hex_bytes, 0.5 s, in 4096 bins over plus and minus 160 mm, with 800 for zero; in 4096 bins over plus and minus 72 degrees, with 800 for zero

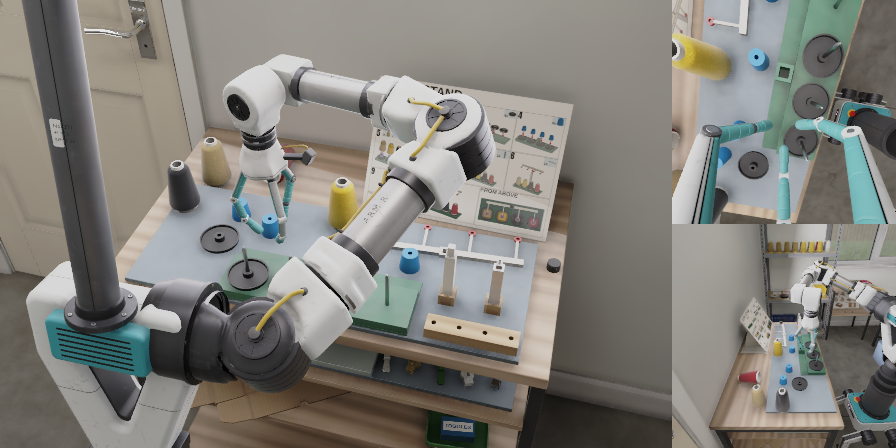R -153 978 1060, 2 100 -1, -57 1 -82, 40, tips 0 -26 199, 23 13 200, -23 13 199. Base. Camera 1103, -3 68 74, 100 4 0

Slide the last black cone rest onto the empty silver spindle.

2CD7E99C17F9802801C4E800800800800800800800800800800800800
